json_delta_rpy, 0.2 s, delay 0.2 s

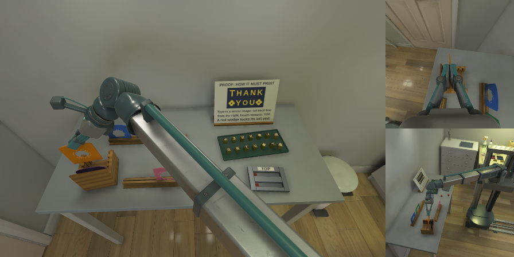R 738 -604 224, 75 13 -65, 16 -99 0, 2. Camera 405 -271 668, -2 -64 -77, -100 4 -2

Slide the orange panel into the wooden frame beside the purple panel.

{"arm": {"position": {"x": -0.8, "y": 1.5, "z": -24.7}, "grip": 0.00}}
